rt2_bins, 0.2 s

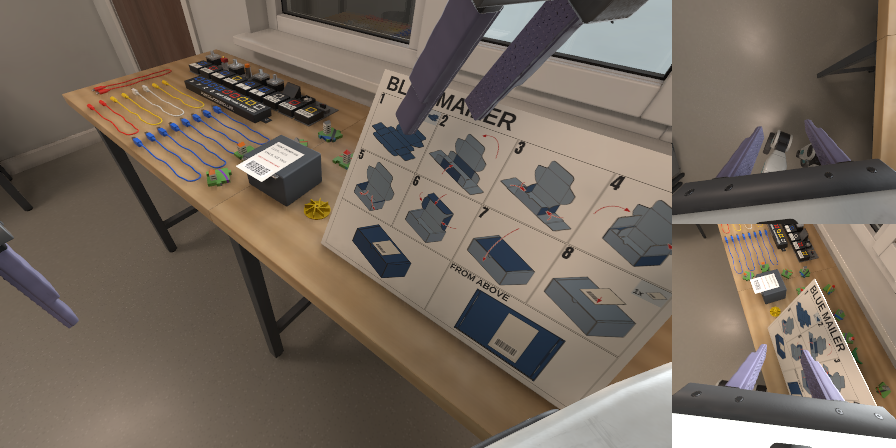R 363 -221 311, 47 0 -88, 0 -100 0, 64. L 381 209 142, 4 3 -100, 50 -87 0, 76. Base. Camera 146 -29 442, 65 -26 -71, -37 -93 0

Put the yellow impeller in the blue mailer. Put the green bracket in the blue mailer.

0 128 128 128 128 128 128 128 128 128 128 128 128 128 103 138 127 104
